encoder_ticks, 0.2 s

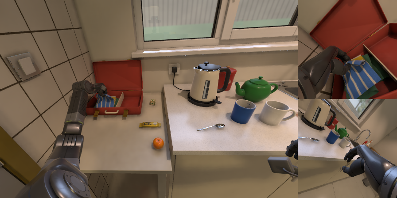R joints 94 40 -82 131 33 -89 83, 485 -80 1023, 42 5 -91, 90 10 42, 20, tips 15 29 124, 23 64 125, 6 65 125, -10 40 66, -21 39 60. L joints 22 57 39 65 40 -60 -10, 420 810 942, 29 22 -93, -74 -57 -36, 0, tips 15 -41 122, 24 -55 125, 5 -54 124, -10 -43 56, -22 -42 51. Torso joints 244. Base. Head 43 28. Camera 102 64 1354, 60 59 -53, 67 -74 -6
3123,2502,1117,3541,2425,1040,2988,20,15,29,124,23,64,125,6,65,125,-10,40,66,-21,39,60,2296,2702,2491,2792,2499,1370,1932,0,15,-41,122,24,-55,125,5,-54,124,-10,-43,56,-22,-42,51,244,0,0,2048,2533,2371

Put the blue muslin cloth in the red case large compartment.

3123,2503,1117,3542,2425,1040,2988,20,15,29,124,23,64,125,6,64,125,-10,40,66,-21,40,60,2310,2703,2479,2776,2501,1387,1925,0,16,-53,118,22,-47,122,6,-50,122,-10,-43,56,-21,-41,52,244,0,0,2048,2532,2372
